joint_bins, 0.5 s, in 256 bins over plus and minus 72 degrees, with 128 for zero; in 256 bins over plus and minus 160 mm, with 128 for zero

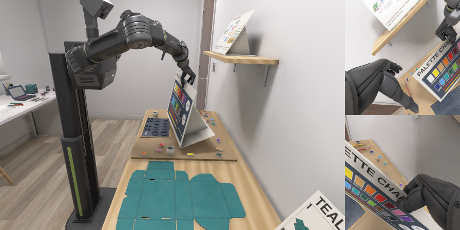R joints 115 24 -114 94 94 -60 59, 548 -35 336, -24 0 -97, 95 21 -23, 0, tips 12 27 104, 18 37 104, 5 38 104, -10 39 103, -23 40 92. L joints -16 138 36 125 99 -54 67, 456 185 460, 0 0 -100, -100 0 0, 81, tips 13 10 103, 18 -89 104, 3 -90 105, -11 -90 102, -24 -88 86. Torso joints 867. Base. Camera 478 -1075 563, 0 93 -36, 100 1 3

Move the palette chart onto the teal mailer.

134 167 122 139 129 126 98 0 128 128 128 128 128 128 128 128 128 128 128 128 128 128 128 128 128 128 128 128 128 128 255 128 128 128 128 128 128 128 128 128 128 128 128 128 128 128 128 128 128 128
